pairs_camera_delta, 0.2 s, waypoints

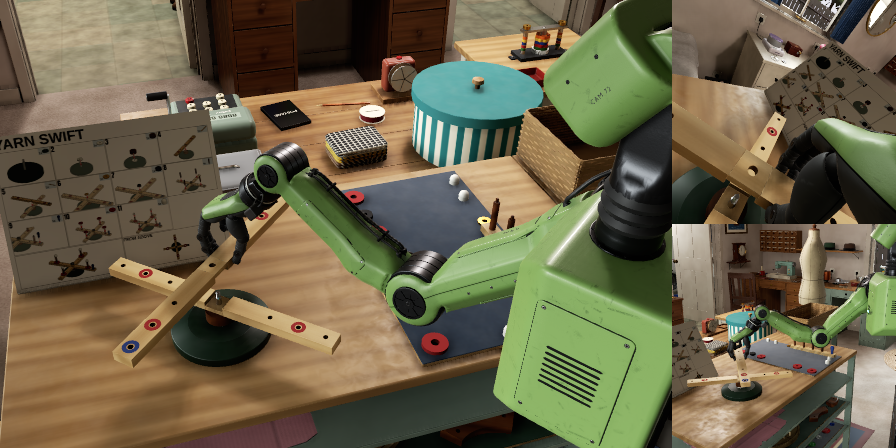R -193 51 1244, -4 82 57, -90 -28 34, 30, tips 16 25 124, 24 70 125, 7 69 125, -10 43 56. Base. Camera 947, 1 -80 -60

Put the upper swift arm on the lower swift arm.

position x=+0 y=+0 z=+0 rotation rx=-0.1 ry=+0.0 rz=+0.0 grip=-15 thumb thumb_x=+4 thumb_y=+36 thumb_z=-15 index index_x=-3 index_y=-19 index_z=-6 middle middle_x=-1 middle_y=-18 middle_z=-7 ring ring_x=+0 ring_y=+0 ring_z=+0 | base forward=+0 left=+0 turn_left=+0.0
